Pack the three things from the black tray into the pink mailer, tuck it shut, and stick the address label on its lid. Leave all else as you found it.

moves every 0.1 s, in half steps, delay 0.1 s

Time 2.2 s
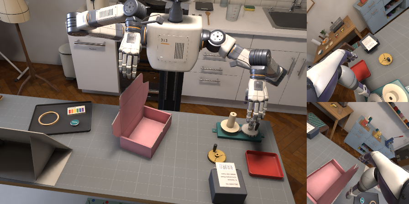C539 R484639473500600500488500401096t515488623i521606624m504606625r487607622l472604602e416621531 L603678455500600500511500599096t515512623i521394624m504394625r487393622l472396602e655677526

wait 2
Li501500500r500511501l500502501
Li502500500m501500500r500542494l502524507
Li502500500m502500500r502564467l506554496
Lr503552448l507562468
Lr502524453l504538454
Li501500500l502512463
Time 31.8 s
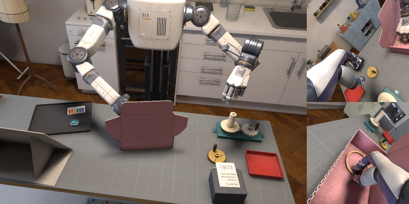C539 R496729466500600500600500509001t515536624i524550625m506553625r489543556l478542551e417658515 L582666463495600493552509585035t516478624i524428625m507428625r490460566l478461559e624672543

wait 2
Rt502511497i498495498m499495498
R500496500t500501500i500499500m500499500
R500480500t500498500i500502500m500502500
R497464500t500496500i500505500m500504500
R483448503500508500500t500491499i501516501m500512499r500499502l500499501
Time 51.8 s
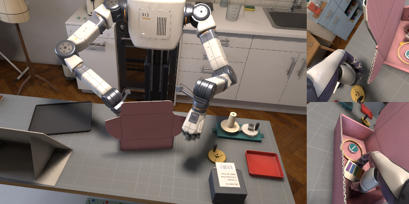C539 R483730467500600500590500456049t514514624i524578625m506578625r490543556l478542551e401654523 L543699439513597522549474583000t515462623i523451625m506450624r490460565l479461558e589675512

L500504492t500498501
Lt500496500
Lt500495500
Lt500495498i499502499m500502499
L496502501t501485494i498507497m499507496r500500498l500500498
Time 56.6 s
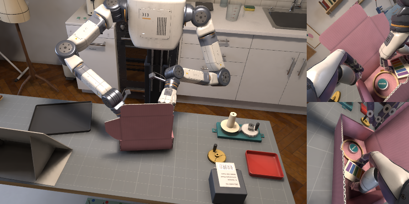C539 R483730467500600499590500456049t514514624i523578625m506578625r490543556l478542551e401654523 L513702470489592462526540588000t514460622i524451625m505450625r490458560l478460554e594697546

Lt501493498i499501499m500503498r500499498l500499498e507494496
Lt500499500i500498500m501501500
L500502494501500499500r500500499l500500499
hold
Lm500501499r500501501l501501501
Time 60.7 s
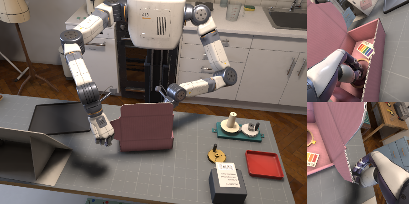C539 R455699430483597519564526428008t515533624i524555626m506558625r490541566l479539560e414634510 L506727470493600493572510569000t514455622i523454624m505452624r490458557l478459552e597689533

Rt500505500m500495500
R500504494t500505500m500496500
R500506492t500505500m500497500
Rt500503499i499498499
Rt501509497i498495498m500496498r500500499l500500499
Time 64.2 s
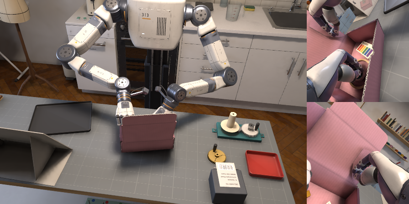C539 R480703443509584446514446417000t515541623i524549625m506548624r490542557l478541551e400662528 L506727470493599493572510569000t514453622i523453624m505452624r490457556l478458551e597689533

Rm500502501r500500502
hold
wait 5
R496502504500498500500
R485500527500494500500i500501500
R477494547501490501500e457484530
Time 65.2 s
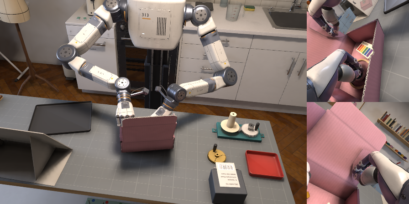C539 R480703443509584446514445417000t515541623i524549625m505549624r490542560l479540554e400662529 L506727470493599493572511569000t514453622i523453624m505452624r490457556l478458551e597689533

R475486557501490501500e451476533
R488466553503496500500
R509436545506506500500
R526410536507514501500
R533402532509516503500m500499500e523466456
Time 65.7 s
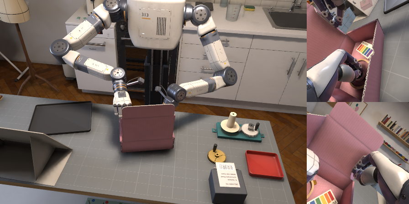C539 R477696456511584447517446417000t515542623i524550625m505550625r490542560l479540554e391658534 L506727470493599493572510569000t514453622i523453624m505452624r490457556l478458551e597689533

R529418525507514501500i499498500e525468457
R516456512
hold
Rm501499500
R499502496501500501500t501503500
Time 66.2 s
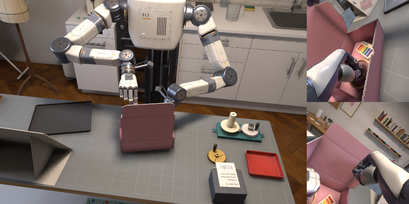C539 R482680462506586450510450414000t515542623i524550626m505550625r490542560l479540554e395653527 L506727470493599493572511569000t514453622i523453624m505452624r490457556l478458551e597689533

Rm501499499
Rm500499499
hold
R498494493i500500499l500500501
R498462484506500500500t500497500i501507501m500506500r500500502l500500502
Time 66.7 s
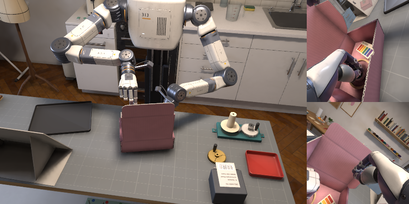C539 R482680462505587450510450414000t515542624i524550626m506550625r490542560l479540554e396652527 L506727470493599493572510569000t514453622i523453624m505452624r490457556l478458551e597689533

R495430476508502500500t500487501i501515501m500514501l500499504
R497412469511500500500t500481500i501521500m500519501l500499504e501440476
R495416462513500501500t500483500i500517499m500517500r500500502e505436474
R496428443513500501500i499511499m500510500r500500502e517440471
R499448426514500503500r500500502
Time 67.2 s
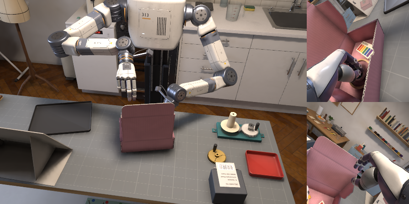C539 R481662456505590457510457410031t515524624i524569626m506570625r490542563l478539559e396642522 L506727470493599493572510569000t514453622i523453624m505452624r490457556l478458551e597689533

R503470411514500503500r500500502
R504486412513500501500
R503498442r500499501
R500500475r500499501
hold
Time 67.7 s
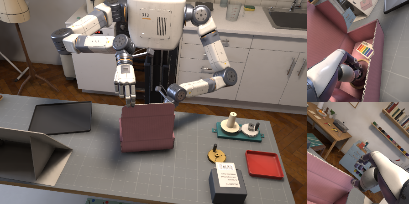C539 R482656439504594466510466406036t515521624i523572626m506572625r490541565l478539559e404634515 L506727470492599493572510569000t514453622i523453624m505452624r490457556l478458551e597689533

R499504496500500500500
hold
R501504496t500501500i500498500m500499500
R501512501t500505500i500494500m500495500
R503524506500498500500
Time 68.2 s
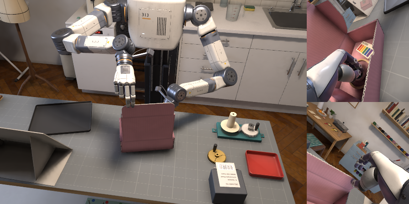C539 R482656439504594466510466407035t515521624i523571626m506572625r490540566l478539559e404634515 L506727470493599493572510569000t514453622i523453624m505452624r490457556l478458551e597689533

R503536508t500504500i500494500m500495500
R503538508500498500500t500504500i500494500m500495500
R503530506i500494500m500495500e494512506
R501518501t500504500i500494500m500495500e499502501
R500506497t500504500i500493500m500495500
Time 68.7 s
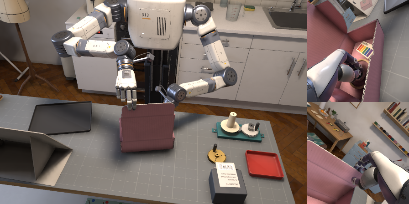C539 R483663442504594466511466407019t515528624i523561626m506563625r490540566l478539559e403638517 L506727470493599493572510569000t514453622i523453624m505452624r490457556l478458551e597689533

Rt500504500i500493500m500495500
Rt500504500i500493499m500495500
Rt500504500i500494499m500494500
Rt500504500m500494500
Rt500504500m500494500
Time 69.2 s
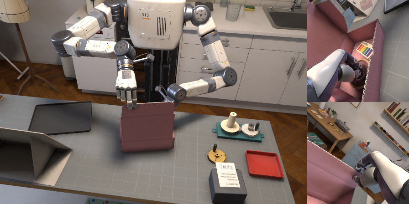C539 R483663442504594466511466407005t515534624i524552625m506555626r490540566l478539559e403638517 L506727470493599493572510569000t514453622i523453624m505452624r490457556l478458551e597689533

R499504504490500499500i500499500
R496508518476500496500t501510497i499495498m500496497r500500499
R495514528465500496500t502520492i497489495m499492494r500500497l501500497
R495520528460500495500t503527488i496486493m499488492
R496524521459500494500t502525489r500500497
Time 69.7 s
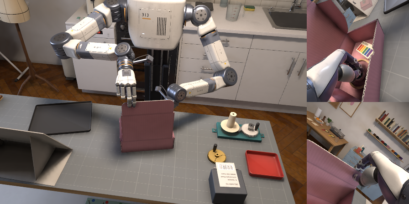C539 R482664446506586450511449414000t516538624i524551625m506552625r490540564l479539558e399643520 L506727470493599493572511569000t514453622i523453624m505452624r490457556l478458551e597689533

R499530516459498494500i495485493m498487493r500500497l501501498e485556536
R499540513460500495500l501501498
R500550511462500496500r500500497l500500498
R502562510465500496500t502524489i492487495r500500497l500500498
R500568506466498498500
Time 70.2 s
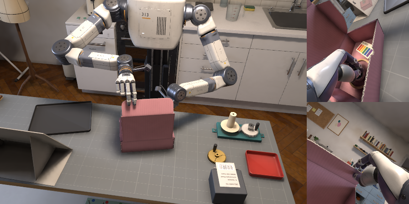C539 R481667450510562422507422438000t516539623i528551625m506552625r490540560l479540554e396656529 L506727470493599492572511569000t514453622i523453624m505451624r490457556l478458551e597689533

R500568503469498498500t502524489r500501497l500501498e509554531
R500562503472500498500e512544522
R501550501482500499500m499489494e512532514
hold
Rr499501499l500501499
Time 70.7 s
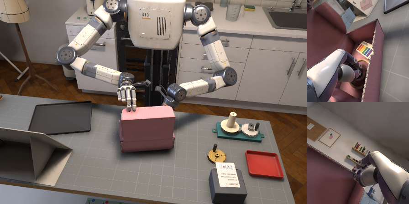C539 R481677452512541409505409460000t515537624i525551626m505552625r490541557l479541552e397668536 L506727470493599492572511569000t514453622i523453624m505452624r490457556l478458551e597689533

hold
hold
L506502497504514499500t504481491i497509496m500510494
L506480497504530499500t502495497i500498500m501499498r500501502l501501502
L506450500500536500500t500522503i501479502m501479502r500501504l500501503
L503422511497532503500t500535503i499467501m501467502r500502508l501504505
